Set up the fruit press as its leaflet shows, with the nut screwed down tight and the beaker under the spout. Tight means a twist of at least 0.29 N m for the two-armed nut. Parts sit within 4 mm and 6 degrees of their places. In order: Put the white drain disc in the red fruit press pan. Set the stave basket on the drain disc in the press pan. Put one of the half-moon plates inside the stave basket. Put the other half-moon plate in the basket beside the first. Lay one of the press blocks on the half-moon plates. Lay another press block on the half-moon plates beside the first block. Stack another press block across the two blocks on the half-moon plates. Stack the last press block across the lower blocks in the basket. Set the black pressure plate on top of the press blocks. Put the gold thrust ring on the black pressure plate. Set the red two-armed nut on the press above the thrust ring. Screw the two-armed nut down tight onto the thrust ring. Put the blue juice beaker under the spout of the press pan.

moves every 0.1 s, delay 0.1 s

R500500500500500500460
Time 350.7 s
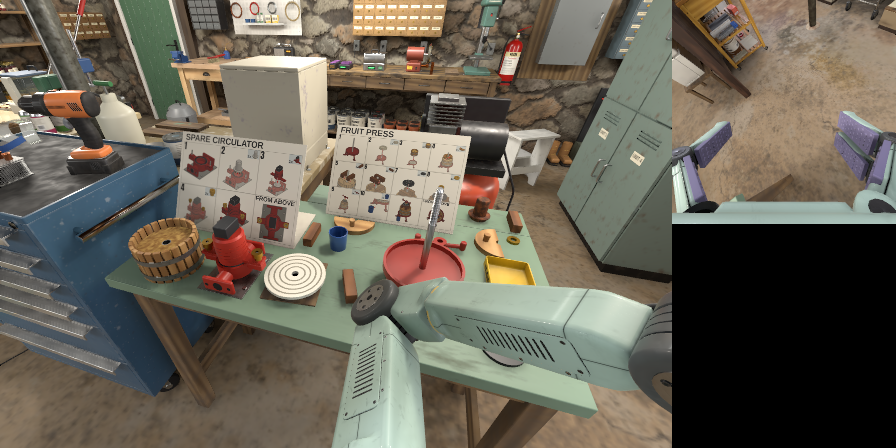C535 R597588251557571459424527441120e523605331

R496501507499496503460
R490503518497490507460
R486504526495486509460
R485504528495484509460
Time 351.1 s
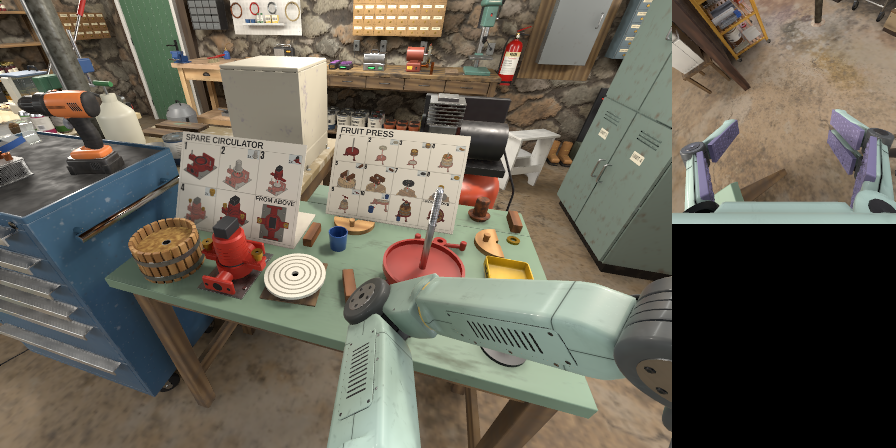C535 R594589256556573462428521434104e520604332

R484505528495483510460
R484505527496484510460
R485505528496483509460
R485505528496483508460
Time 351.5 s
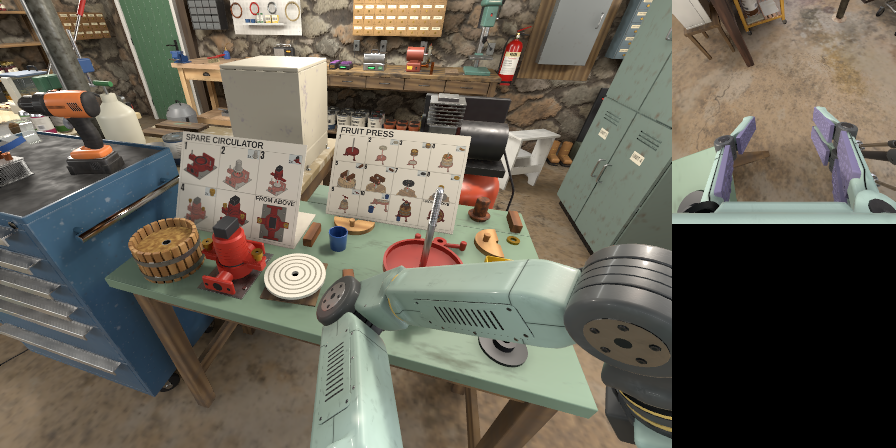C535 R588591268554578470444507417067e508604333

R485505528496483508466
R485504527496483508500
R484504527496482507500e463488498
R484505527496482507500e463485496
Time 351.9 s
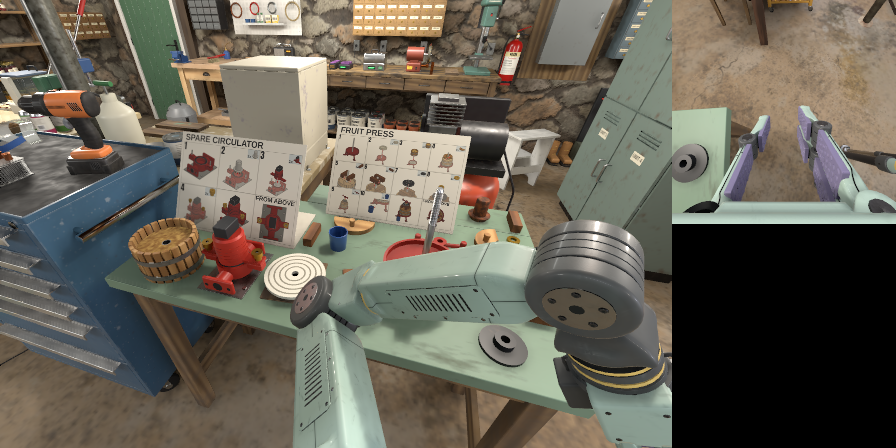C535 R581592279552583478466496406031e497603332

R484505528496482506500
R485504528496482506500
R485504528497482506500e470491494
R484504528497481505500e464480490
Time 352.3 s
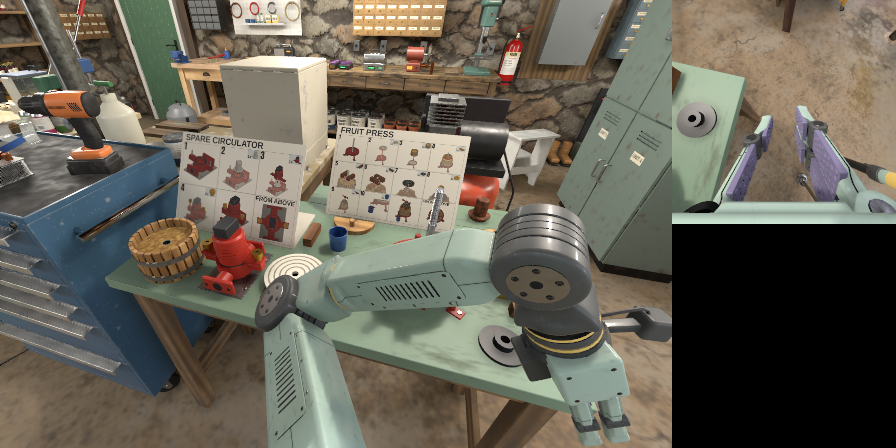C535 R574595291549586486493488401029e483600330

R485504527497482504500
R484504528497481504500
R485505528497481504500
R484505528498481504500
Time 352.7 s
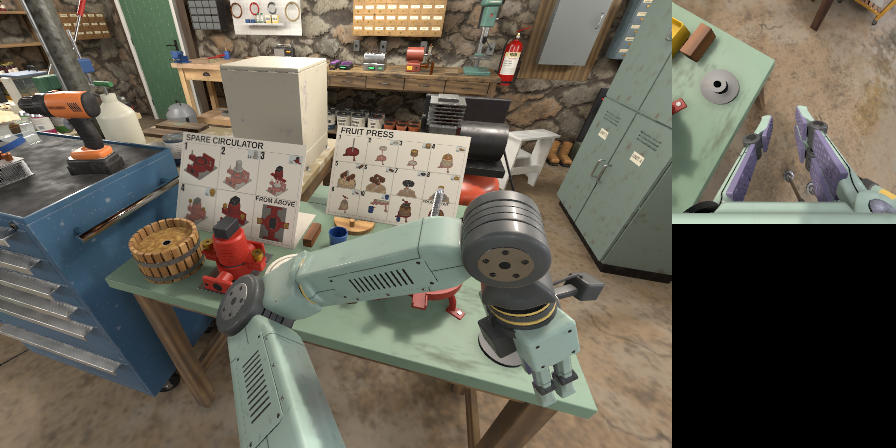C535 R568597303547588495521483404029e470596326

R484504527498481503500
R485504528498481502500e474487487
R485504528498481502500e473482486
R484504528498481501500e478486486
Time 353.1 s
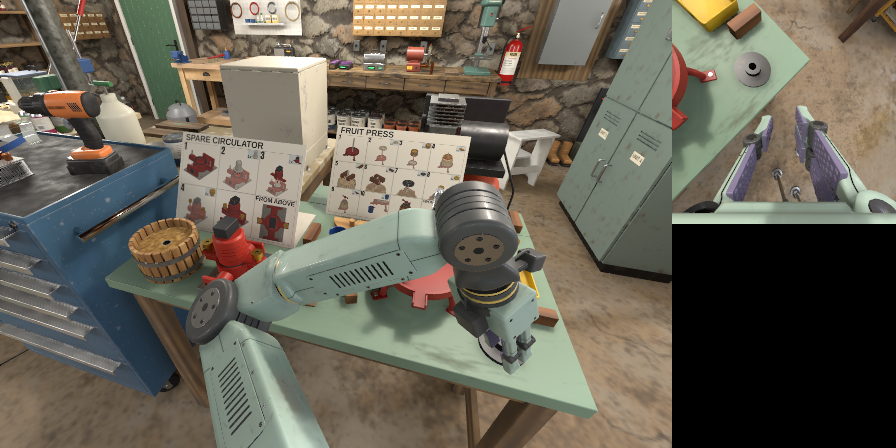C535 R561598315543590504547481414029e461593321

R485504527498481500500e482497488
R485504528499481500500e487499490
R484504528499480500500
R484504528499481500500
